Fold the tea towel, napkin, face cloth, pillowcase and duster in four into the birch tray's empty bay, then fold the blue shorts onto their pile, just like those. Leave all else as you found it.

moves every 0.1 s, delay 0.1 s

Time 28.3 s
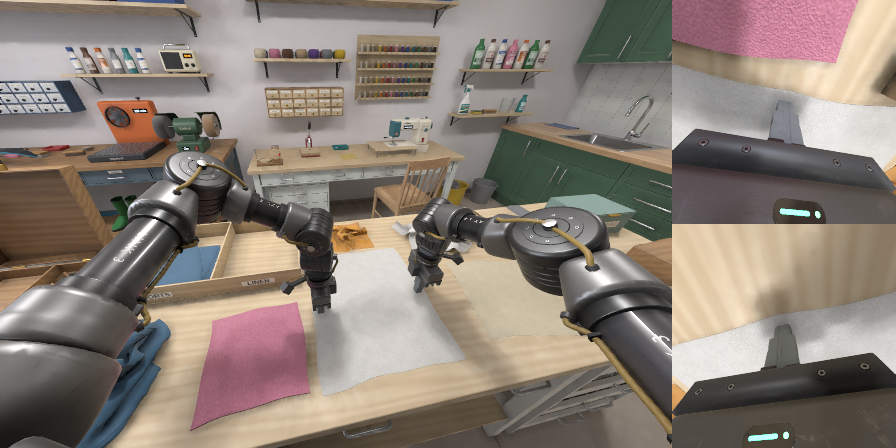C535 R567652365500600500516500401000e581559308 L490652347500600500484500599000e439549340

hold
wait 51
R500498500 L500498501
R500493500 L499494501
R500489501 L500489501
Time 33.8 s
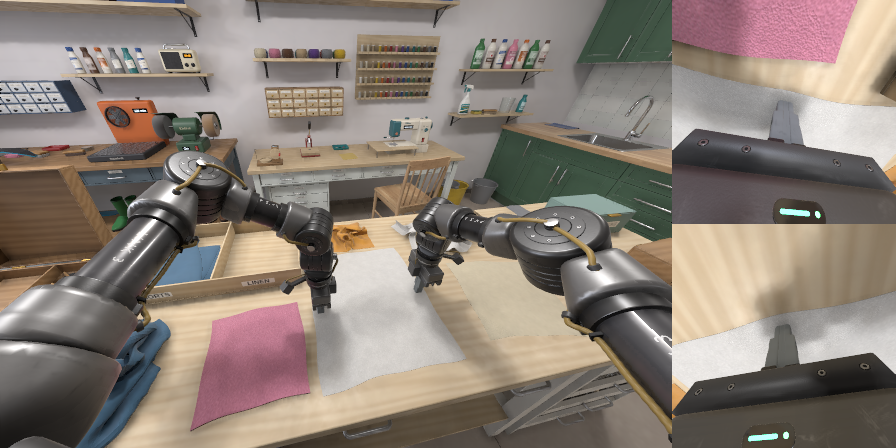C535 R567651364500600500516500401000e582559308 L490651347500600500484500599000e439549340

R500487500 L500487500
R500487499 L500486499
R500488499 L500488499
R500492500 L500493500
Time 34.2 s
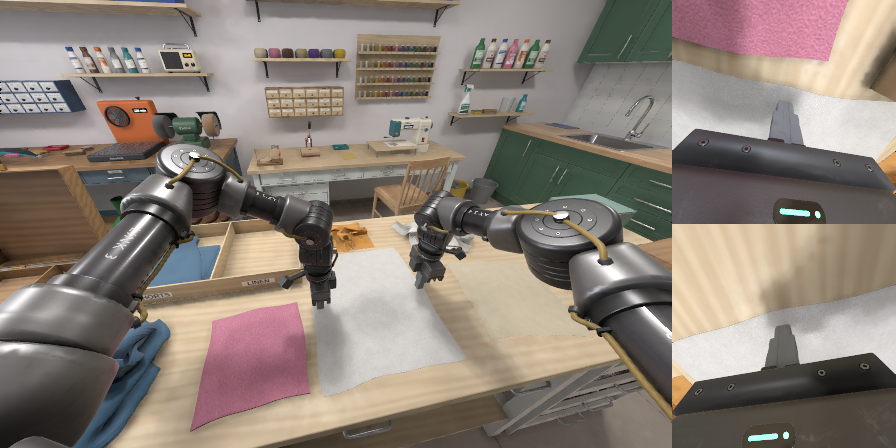C535 R567646364500600500516500401000e582556307 L490646347500600501484499599000e438546339

hold
hold
L500500500
hold
R500501500500500500521 L500501500500500500521
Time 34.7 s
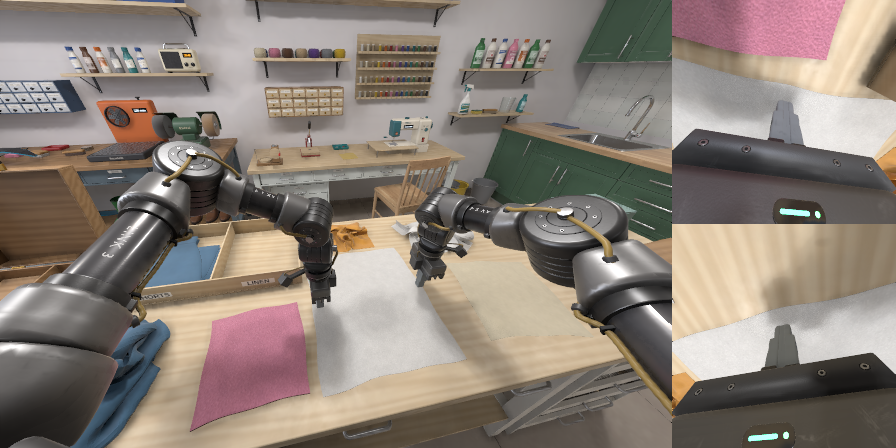C535 R567645364500600500516500401000e582554307 L490645347500600500484500599000e438544339

R500503500 L500502500
R500505500500500500540 L500504500500500500540
R500505500500500499526 L500505500500500500535
R500504500500500499533 L500505500500500500540
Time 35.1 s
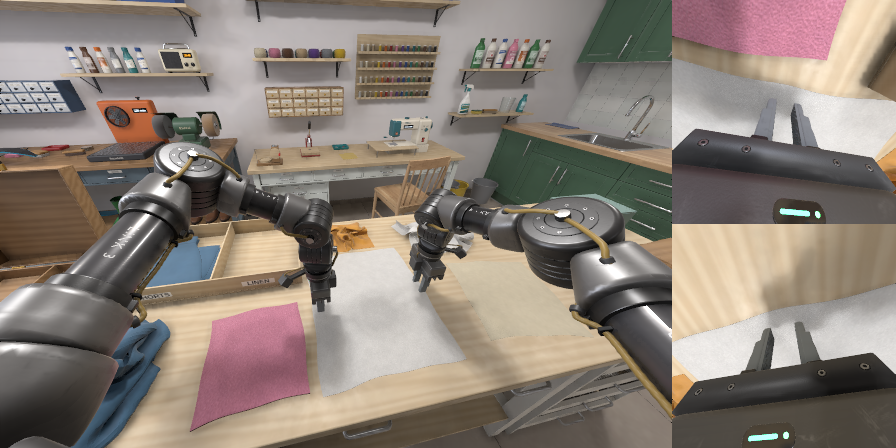C535 R567646364500600500516500401042e582555307 L490646347500600500484500599036e438545339

R500504500 L500504500500500500527
R500504500500500500529 L500504500500500500534
R500504500 L500504500
R500505500 L500505500e502501500
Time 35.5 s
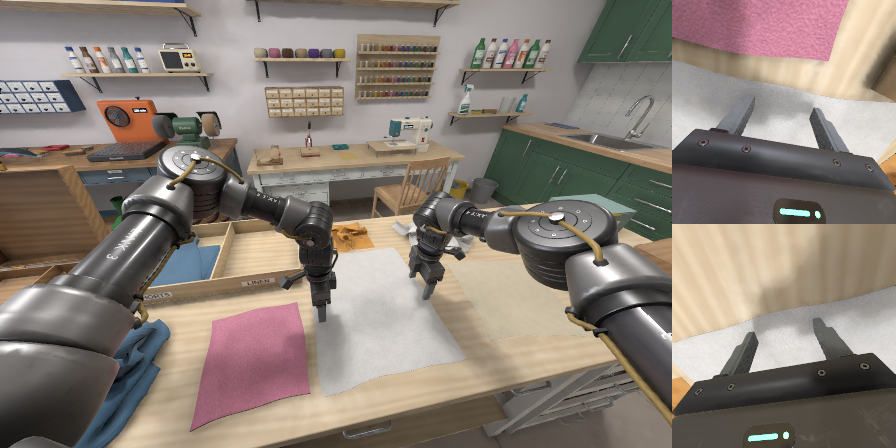C535 R567648364500600500516500401085e581557307 L490648347500600500484500599085e438547339

R500506500 L500505500e502501500
R500506499 L501505500e503501500
R500505499 L500505500e500505501
R500505500 L500506500e500505501
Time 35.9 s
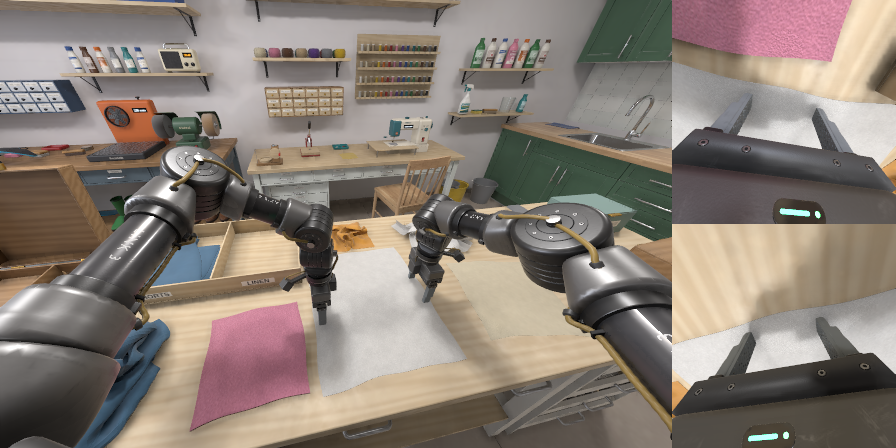C535 R567650364500600500516500401085e581558307 L490649347500600500484500599085e439547339

R500505500 L500506500e500505501
R500505500 L500505500e502501500
R500502500 Le501501500
hold
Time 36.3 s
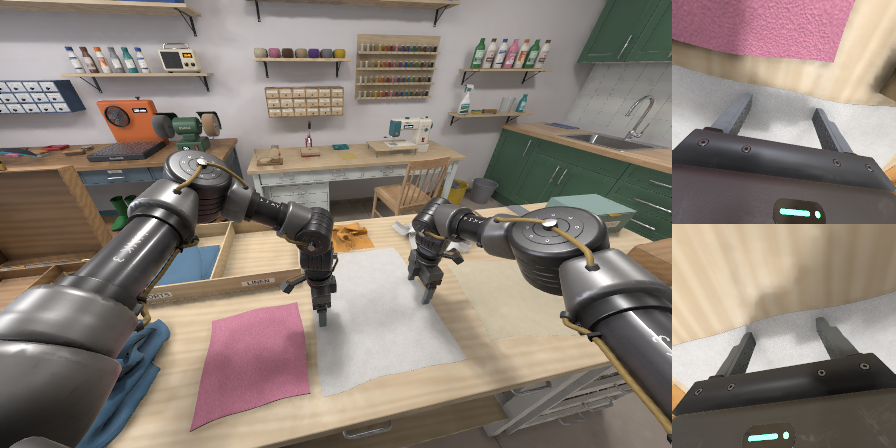C535 R567651364500600500516500401085e581559308 L490651347500600500484500599085e440548340

hold
hold
R500501500500500500496 L500501500500500500496
hold
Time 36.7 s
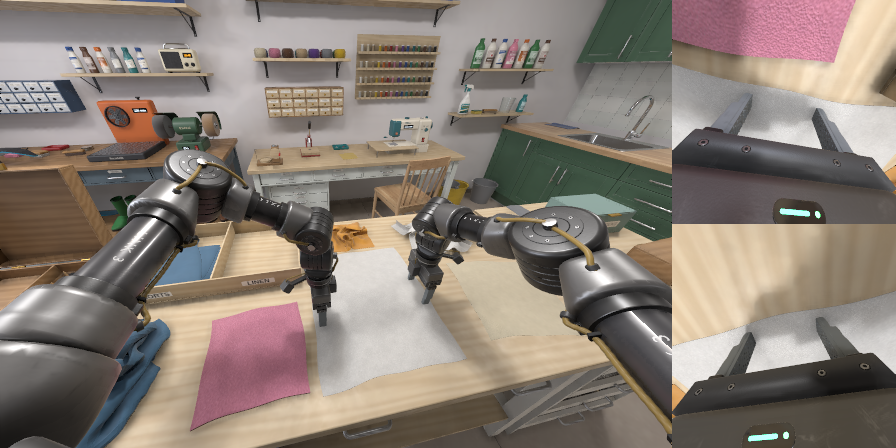C535 R567651364500600500516500401085e581559308 L490651347500600500484500599085e439548340

hold
hold
R500501500500500500496 L500501500500500500497
hold
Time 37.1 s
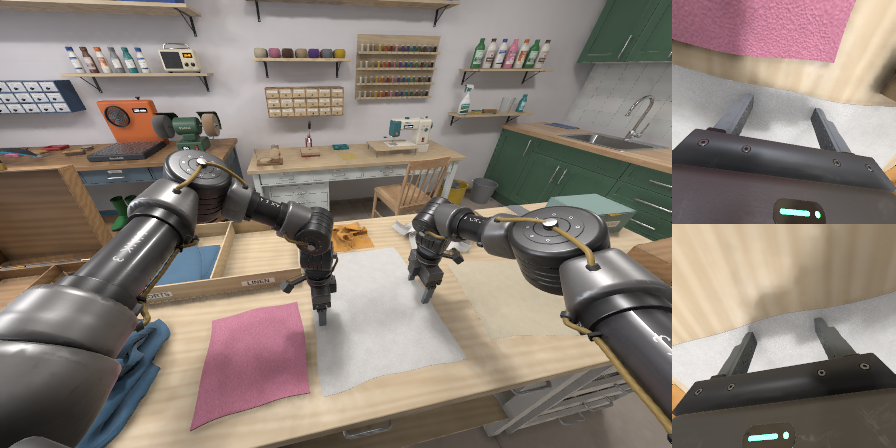C535 R567651364500600500516500401078e581559308 L490651347500600500484500599078e439548340

hold
hold
R500501500500500500497 L500501500500500500496
hold
hold
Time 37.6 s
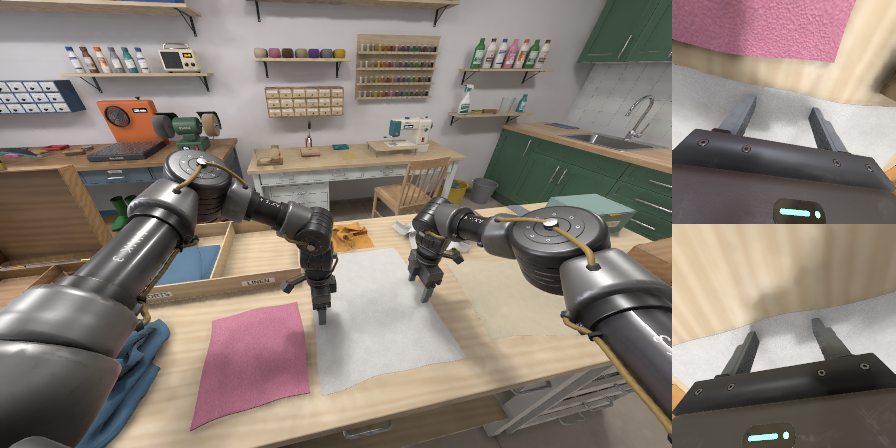C535 R567651364500600500516500401075e581559308 L490651347500600500484500599074e439548340

hold
R500501500500500500496 L500501500500500500497
hold
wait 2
R500501500500500500497 L500501500500500500496
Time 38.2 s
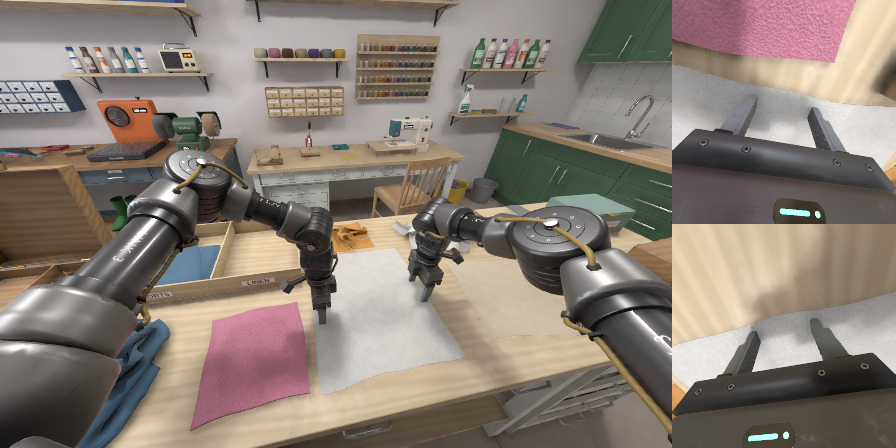C535 R567651364500600500516500401071e581559308 L490651347500600500484500599071e439548340

hold
hold
hold
R500501500500500500496 L500501500500500500497
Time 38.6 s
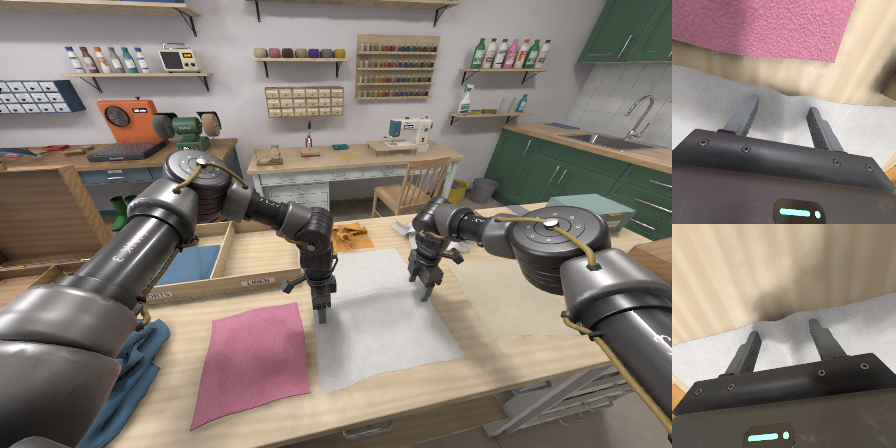C535 R567651364500600500516500401068e581559308 L490651347500600500484500599068e439548340

hold
hold
hold
R500501500500500501497 L500501500500500500496
hold
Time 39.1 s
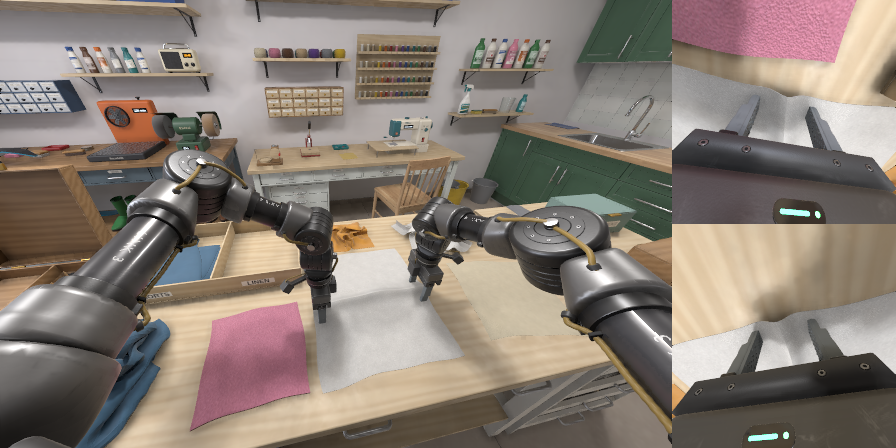C535 R567651364500600500517500401061e582559308 L490651347500600500484500599061e439548340

hold
hold
R500501500500500500496 L500501501500500500497
hold
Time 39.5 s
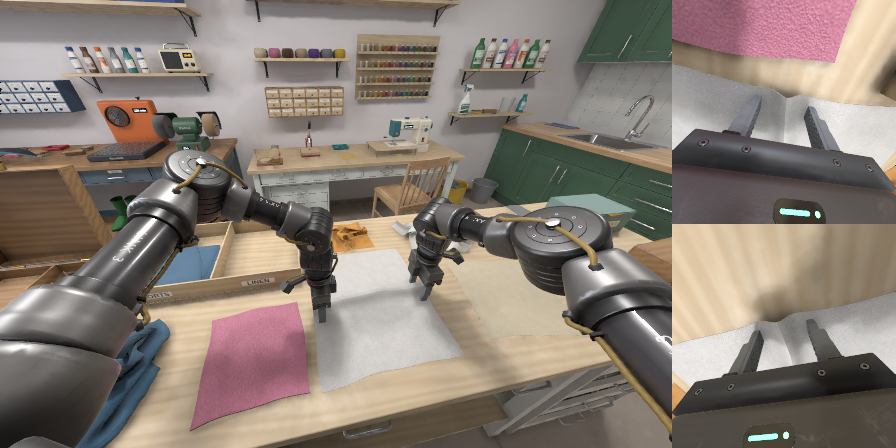C535 R567651364500600500517500401061e582559308 L490651347500600500484500599061e439548340

hold
hold
R500501501500500500497 L500501500500500500496
hold
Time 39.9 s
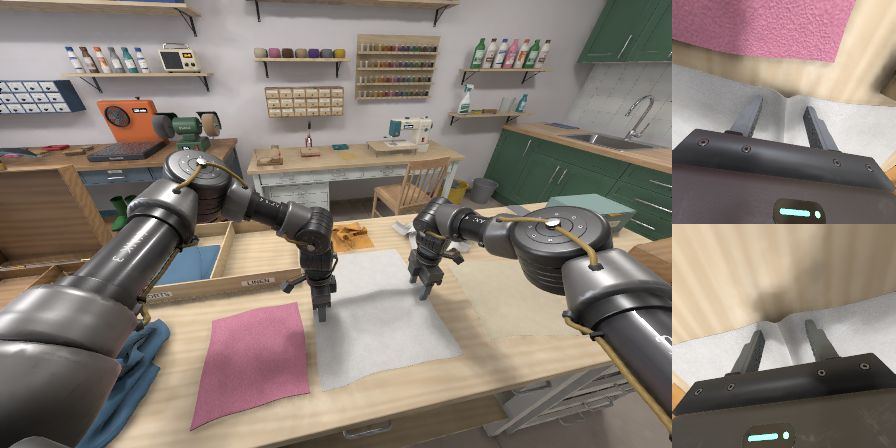C535 R567651364500600500517500401054e582559308 L490651347500600500484500599054e439548340

hold
hold
R501501500500500500497 L500501500500500500497
hold
hold
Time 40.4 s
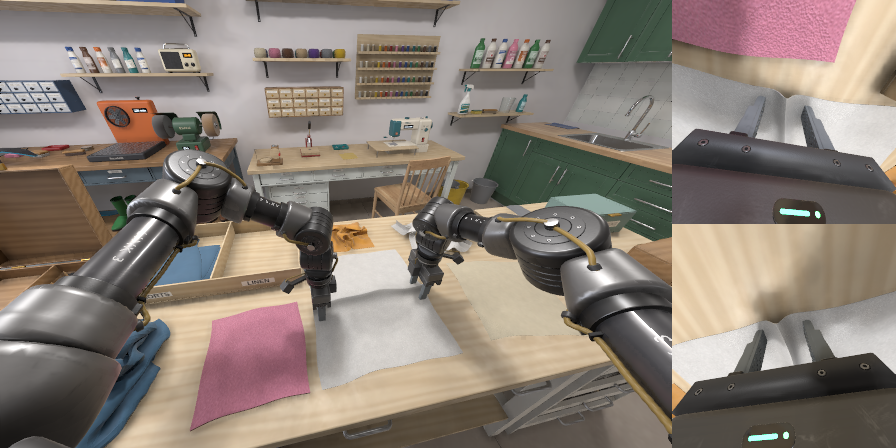C535 R567651364500600500517500401052e582559308 L490651347500600500484500599051e439548340

hold
R500501500500500500496 L500501500500500500497
L500501500500500500497
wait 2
R500501500500500500497 L499501500500500500496
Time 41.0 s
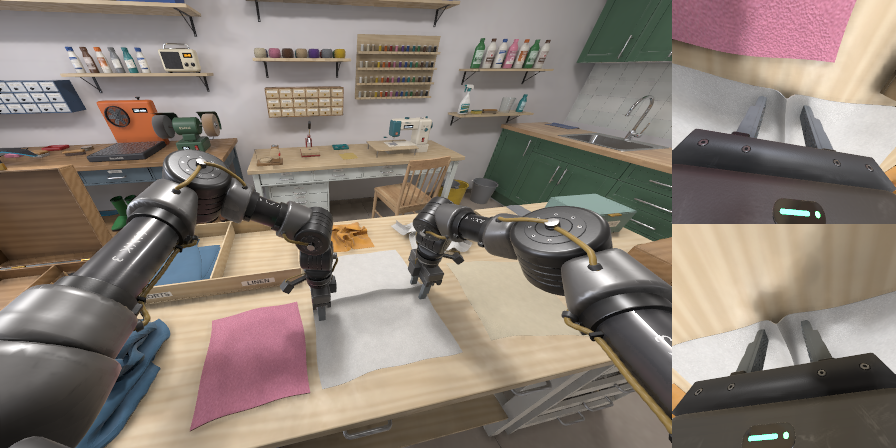C535 R567651364500600500517500401048e582559308 L490651347500600500484500599048e439548340

hold
hold
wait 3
R500501500500500500496 L500501500500500501496
hold
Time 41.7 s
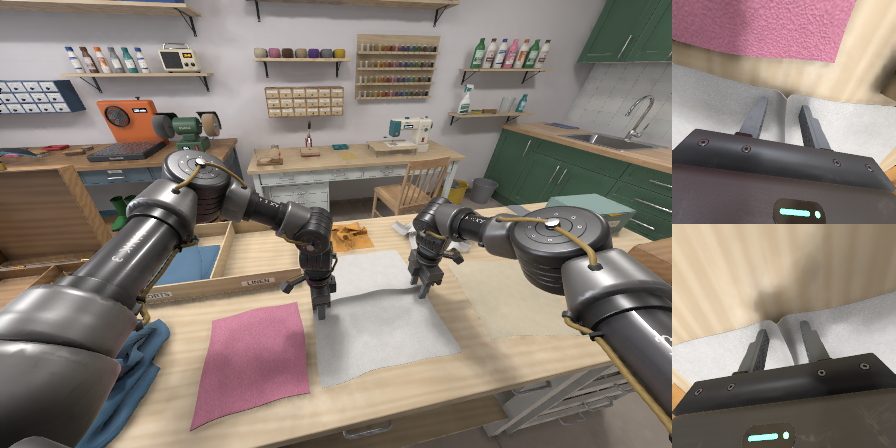C535 R567651364500600500517500401045e582559308 L490651347500600500484500599044e439548340

hold
hold
R501501501500500500496 L500501501500500500496
hold
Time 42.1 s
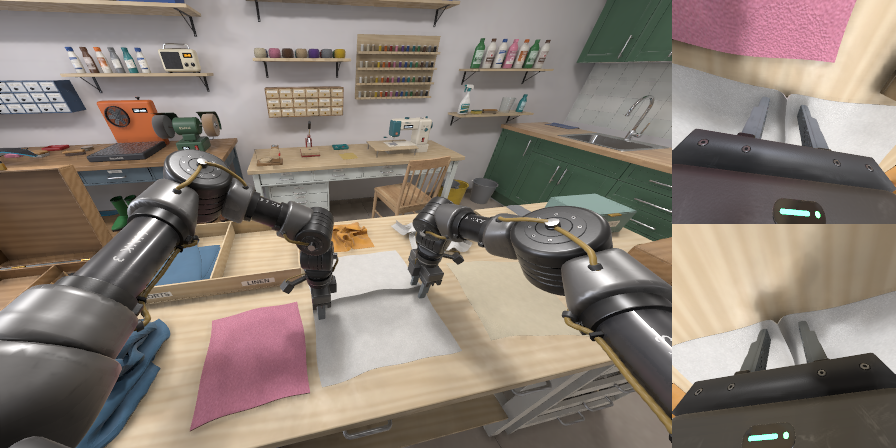C535 R567651364500600500517500401041e582559308 L490651347500600500484500599040e439548340

hold
R500501500
R500501500500500500496 L500501500500500500497
hold
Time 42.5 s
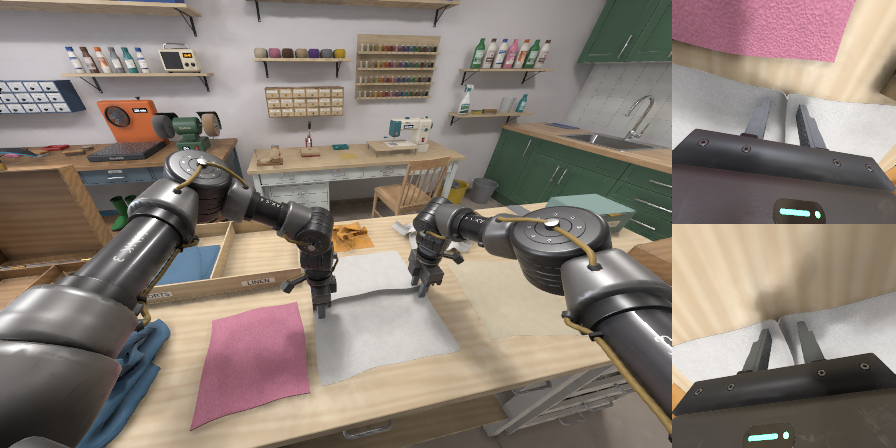C535 R567651364500600500517500401033e582559308 L490651347500600500484500599034e440548340

hold
hold
R500501500500500500496 L500501500500500500496
hold
hold
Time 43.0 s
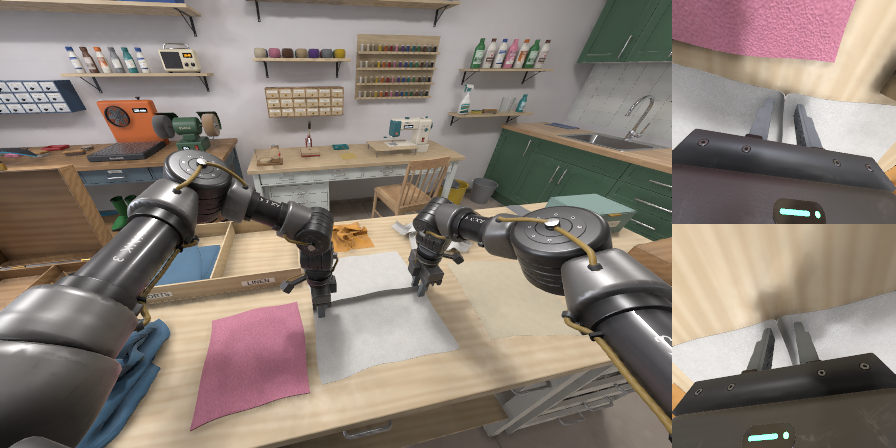C535 R567651364500600500517500401029e582559308 L490651347500600500484500599030e439548340

hold
R500501500500500500497 L500501500500500500496
hold
hold
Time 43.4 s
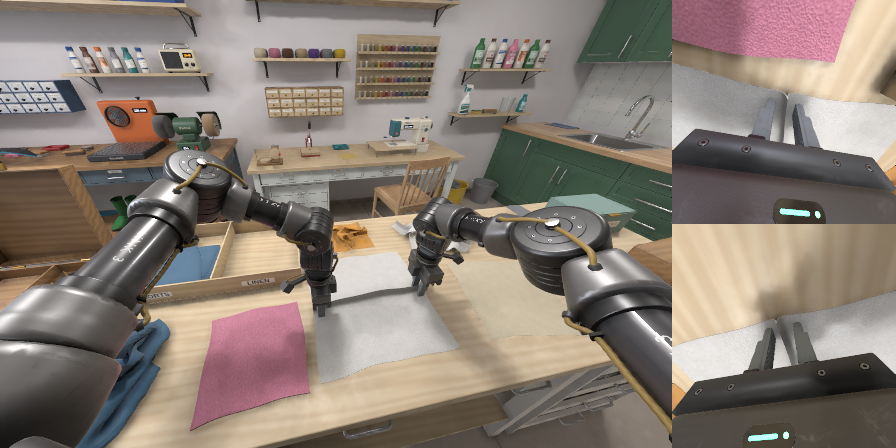C535 R567651364500600500517500401026e582559308 L490651347500600500484500599026e439548340

hold
R500501500500500500496 L499501500500500500496
hold
hold
hold
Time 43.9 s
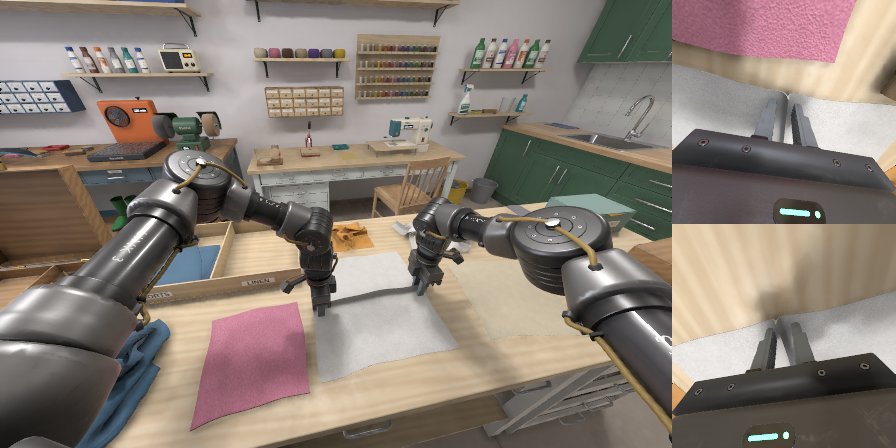C535 R567651364500600500517500401023e582559308 L490651347500600500484500599022e439548340

R501501501500500500495 L500501501500500500496
hold
hold
R500501500
R500501500500500500497 L500501500500500500496
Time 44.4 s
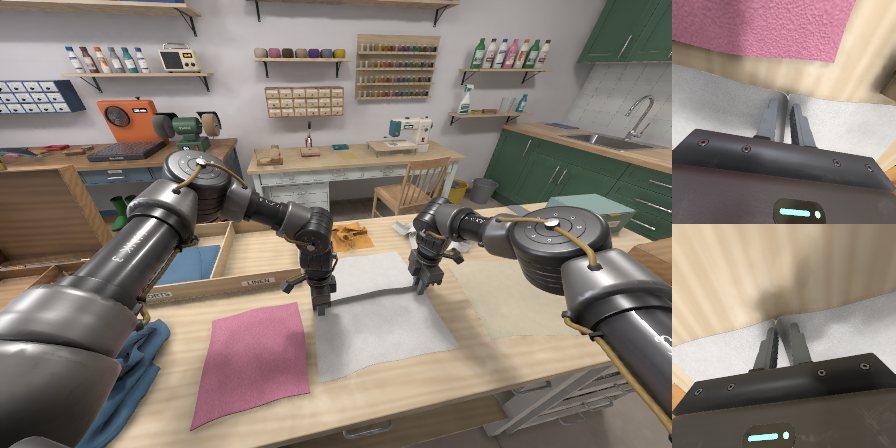C535 R567651364500600500517500401018e582559308 L490651347500600500484500599018e439548340

hold
hold
hold
R500501500500500500495 L500501500500500500496
hold
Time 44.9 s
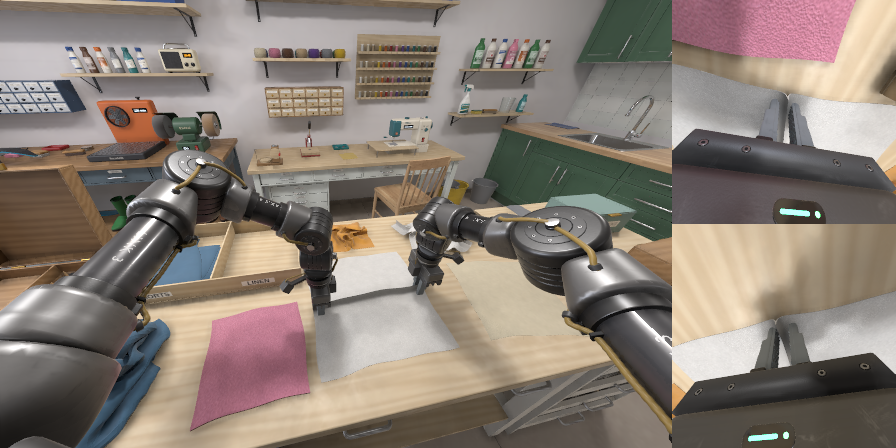C535 R567651364500600500517500401015e582559308 L490651347500600500484500599015e439548340

hold
hold
R500501500500500500497 L500501500500500500497
hold
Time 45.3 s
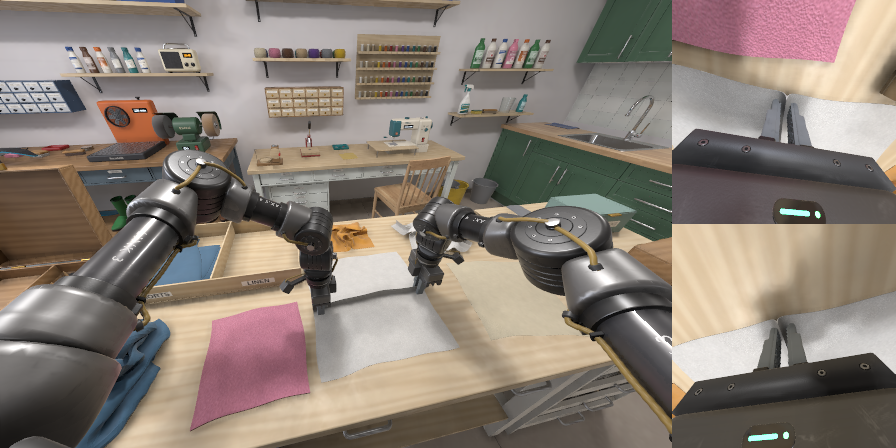C535 R567651364500600500517500401006e582559308 L490651347500600500484500599007e439548340

R500501500500500500503
hold
R500501500500500500497 L500501500500500501497
hold
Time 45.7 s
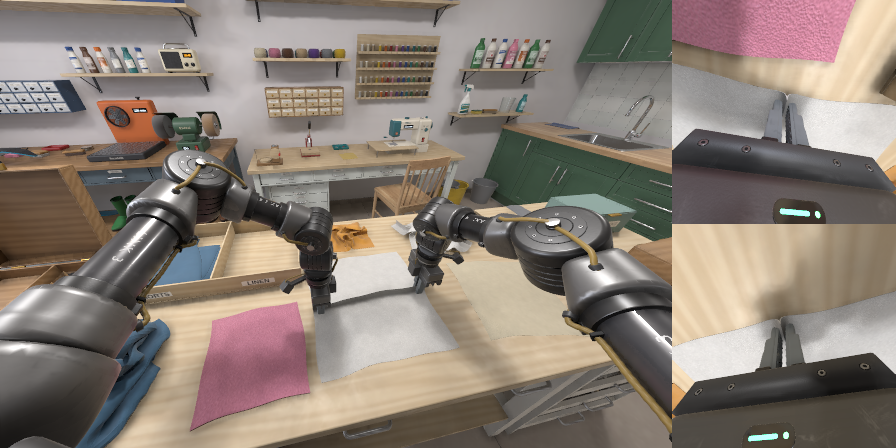C535 R567651364500600500517500401007e582559308 L490651347500600500484500599003e439548340

L500501500500500500504
R500501500500500500504
R500501500500500500495 L500501500500500500495
hold
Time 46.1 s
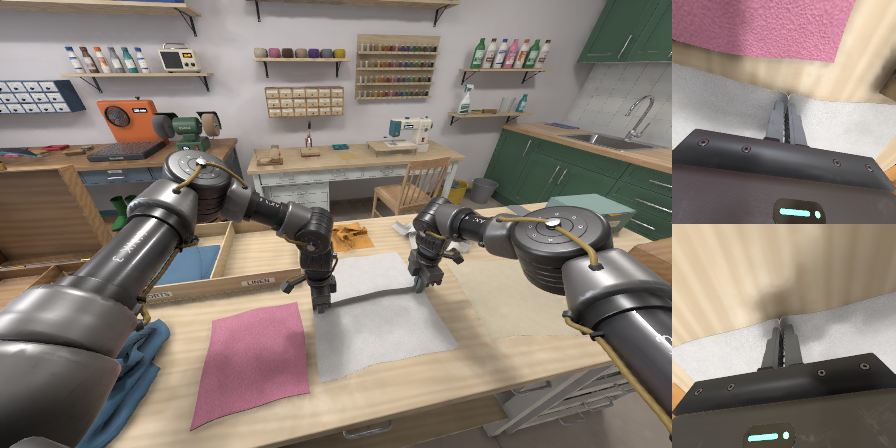C535 R567651364500600501517501401004e582559308 L490651347500600501484499599004e439548340

hold
hold
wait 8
R501490501 L500490501499499500500
R502479502500499500500 L501479503
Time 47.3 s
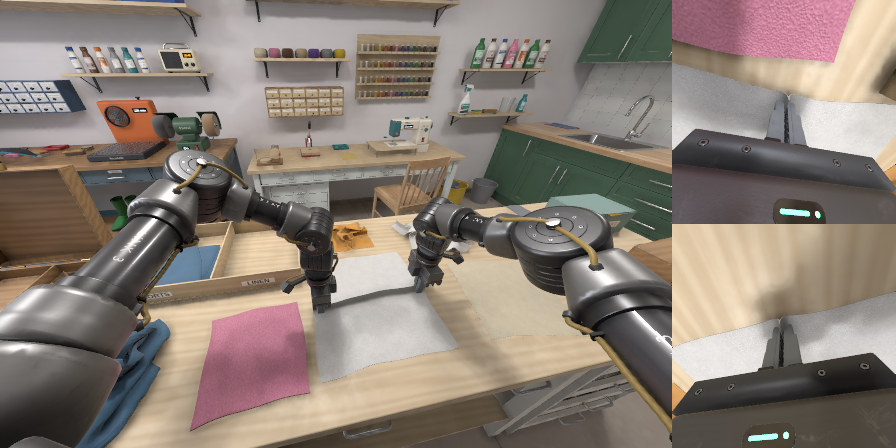C535 R567651364500600500517500401003e582558308 L490651347500600500484500599003e439548340

R502470503e499476498 L501471504500498500500
R502470501500498500500e499477498 L501469503
R502470501 L501470503500498500500
R502470502500499500500 L501470504
